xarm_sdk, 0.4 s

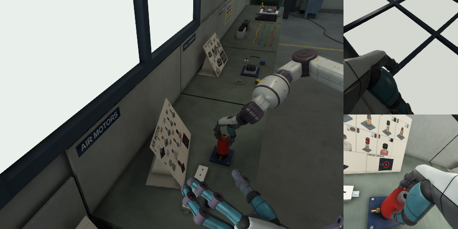R 655 -239 130, 1 2 -100, 86 -52 0, 58, tips 22 19 153, 33 97 154, 9 96 154. L 569 454 602, 79 -59 17, -50 -77 -39, 119, tips 21 14 152, 30 -130 154, 6 -130 154. Base. Camera 524 792 1003, 32 -75 -58, -93 -37 -2
right.set_servo_cartesian([654.5, -239.3, 129.5, -179.8, -1.2, 58.9])
right.set_gripper_position(411)
right.move_thumb(21.6, 18.8, 153.0)
right.move_index(33.5, 97.3, 154.4)
right.move_middle(8.6, 96.3, 154.4)
left.set_servo_cartesian([568.7, 453.8, 601.9, -66.0, -64.7, -148.8])
left.set_gripper_position(850)
left.move_thumb(21.4, 13.5, 151.9)
left.move_index(29.9, -129.6, 153.6)
left.move_middle(5.8, -130.1, 154.5)
base.move(0.0, 0.0, 0.0)

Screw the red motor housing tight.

right.set_servo_cartesian([656.4, -237.0, 129.6, -179.8, -0.8, 8.3])
right.set_gripper_position(307)
right.move_thumb(26.3, 46.8, 147.9)
right.move_index(32.6, 83.2, 152.4)
right.move_middle(8.5, 84.2, 150.9)
left.set_servo_cartesian([569.4, 454.5, 601.3, -66.0, -64.7, -148.9])
base.move(0.0, -0.1, 0.0)
